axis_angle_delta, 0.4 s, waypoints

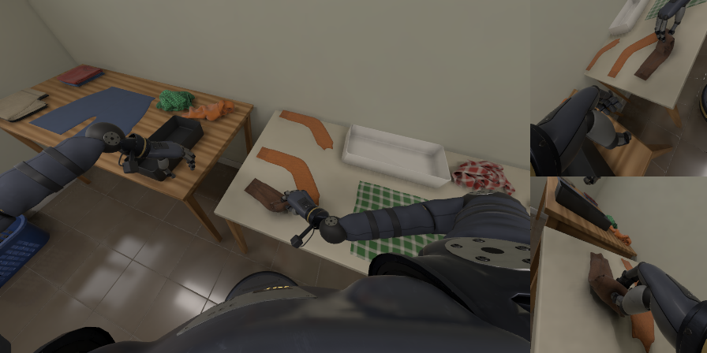R 392 -161 851, 36 12 -92, 88 29 38, 4, tips 19 44 121, 22 64 126, 4 62 126, -13 57 122, -27 58 110. L 541 191 977, -1 0 -100, -39 92 0, 50, tips 15 -14 124, 21 -79 126, 4 -79 125, -13 -79 122, -28 -82 109. Base. Head -12 55. Camera 121 -15 1469, 56 -12 -82, -21 -98 0

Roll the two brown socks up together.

right position: 0.7 0.5 1.3; rotation: -0.34 0.90 0.26 12.6; gripper: 0.0; thumb: 0.1 2.9 -1.6; index: -0.2 -2.5 -1.0; middle: 0.0 -1.2 -0.5; ring: 0.0 -0.2 -0.1; little: 0.0 -0.1 0.0
left position: 0.0 0.0 0.0; gripper: 5.0; thumb: 0.0 0.0 0.0; index: 0.0 0.0 0.0; middle: 0.0 0.0 0.0; little: 0.0 0.0 0.0
base: 0.0 0.0 0.0
